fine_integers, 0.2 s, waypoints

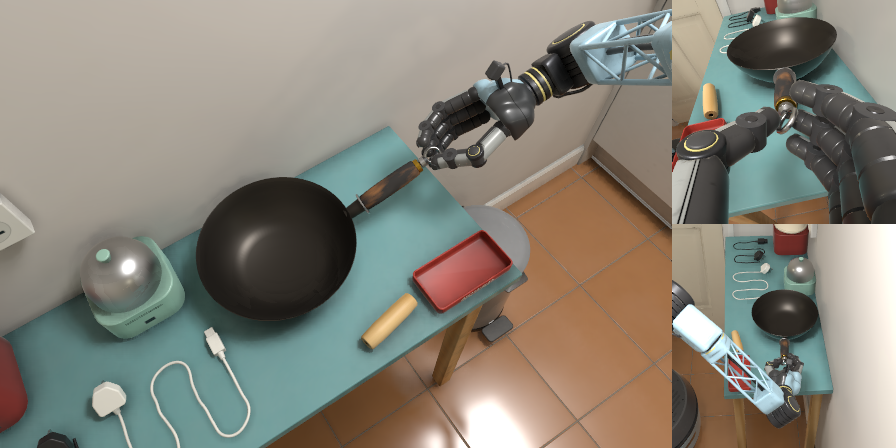R 757 104 133, -39 86 -34, 92 33 -20, 9, tips 0 -16 176, 30 14 178, 0 16 178, -30 14 178. Base. Camera 189 244 894, 50 5 -86, -3 -100 -7
75699,10411,13301,-12441,-15319,-6188,861,0,-1611,17586,3034,1395,17785,0,1580,17846,-3034,1392,17800,0,0,0

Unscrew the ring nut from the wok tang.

75736,10314,13285,-9336,-17980,-8795,398,0,-1549,17553,3034,1429,17798,0,1180,17646,-3034,1423,17812,-1,0,1
